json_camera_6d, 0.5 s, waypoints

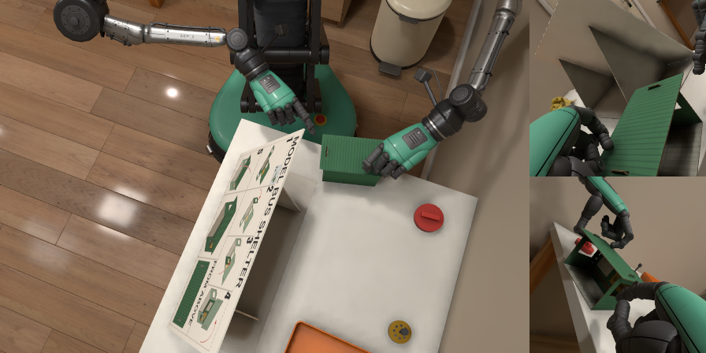R 65 -127 1105, 30 63 71, 51 52 -68, 0, tips 33 78 95, 28 110 122, 5 41 64, -10 38 59, -22 38 54. L 247 -24 1031, -27 48 83, 82 -34 46, 27, tips 16 -17 106, 16 -76 107, 6 -44 74, -10 -40 66, -21 -39 59. Base. Camera 1049, -5 -32 -95
{"right": {"position": [0.065, -0.127, 1.105], "rotation": [0.804, -0.573, 0.162, 0.511, 0.525, -0.681], "gripper": 0.000, "thumb": [0.033, 0.078, 0.095], "index": [0.028, 0.110, 0.122], "middle": [0.005, 0.041, 0.064], "ring": [-0.010, 0.038, 0.059], "little": [-0.022, 0.038, 0.054]}, "left": {"position": [0.247, -0.024, 1.031], "rotation": [-0.501, -0.810, 0.306, 0.823, -0.337, 0.458], "gripper": 0.027, "thumb": [0.016, -0.017, 0.106], "index": [0.016, -0.076, 0.107], "middle": [0.006, -0.044, 0.074], "ring": [-0.010, -0.040, 0.066], "little": [-0.021, -0.039, 0.059]}, "base": [0.000, 0.000, 0.000]}

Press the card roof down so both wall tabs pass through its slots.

{"right": {"position": [0.066, -0.150, 1.103], "rotation": [0.804, -0.573, 0.162, 0.511, 0.525, -0.681], "gripper": 0.000, "thumb": [0.033, 0.078, 0.095], "index": [0.028, 0.110, 0.122], "middle": [0.005, 0.041, 0.064], "ring": [-0.010, 0.037, 0.059], "little": [-0.022, 0.037, 0.055]}, "left": {"position": [0.256, -0.030, 1.015], "rotation": [-0.502, -0.810, 0.305, 0.823, -0.339, 0.455], "gripper": 0.027, "thumb": [0.016, -0.017, 0.107], "index": [0.016, -0.075, 0.108], "middle": [0.006, -0.044, 0.074], "ring": [-0.010, -0.040, 0.065], "little": [-0.021, -0.039, 0.059]}, "base": [0.000, 0.000, 0.000]}
